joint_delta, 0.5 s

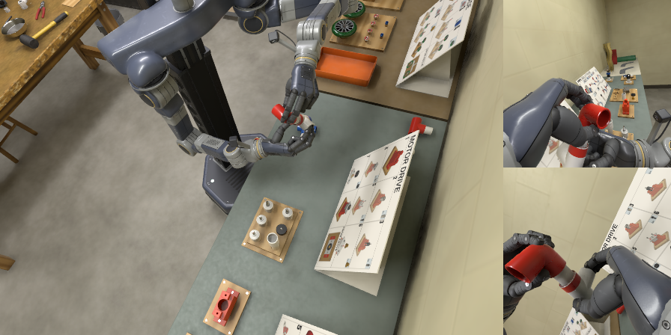R joints -12 6 3 107 88 -34 27, 488 11 286, 8 93 37, 99 -10 3, 43, tips 15 14 125, 23 70 125, 7 74 126, -10 43 56, -22 42 51. L joints 45 93 -70 108 88 -36 40, 470 -33 360, 6 -67 -74, -74 47 -48, 25, tips 16 -26 124, 25 -67 125, 7 -66 125, -10 -43 56, -22 -42 51. Torso joints 557. Base. Camera 886 -389 1072, -45 22 -87, 68 72 -16

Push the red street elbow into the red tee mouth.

R500500500501500500500485t502535491i500490498m499480493r500499500l501500501 L507491497502507497487485t503469489i496519494m499515493r500501500l500500500 B500500500
